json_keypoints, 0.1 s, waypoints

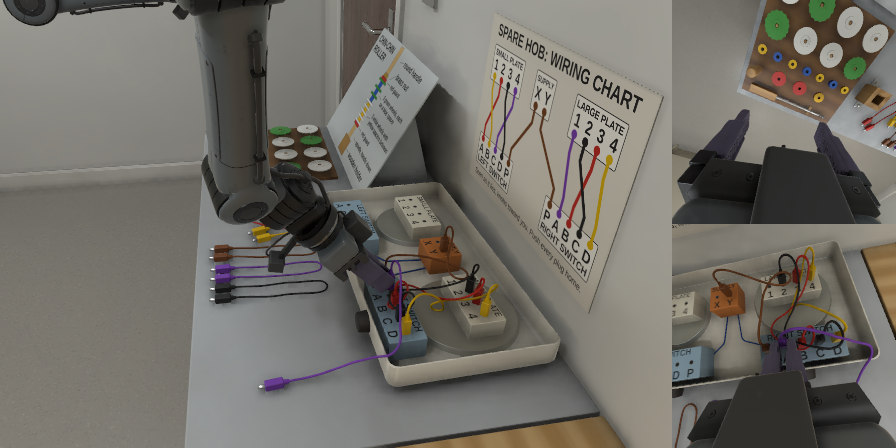R 261 -459 90, 66 -15 -74, -21 -98 1, 11. L 214 238 215, 0 0 -100, 0 -100 0, 94. Base. Camera -61 -1012 589, 35 77 -54, 91 -40 1
{"right": {"points": [181.9, -441.9, 178.0, 264.5, -444.4, 89.7, 258.1, -474.5, 89.9]}, "left": {"points": [214.4, 238.5, 335.1, 214.5, 181.5, 215.1, 214.5, 295.5, 215.1]}, "base": [0.0, 0.0, 0.000]}

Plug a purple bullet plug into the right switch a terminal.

{"right": {"points": [142.7, -441.0, 201.3, 210.2, -445.2, 101.7, 206.0, -464.8, 101.7]}, "base": [0.0, 0.0, 0.001]}
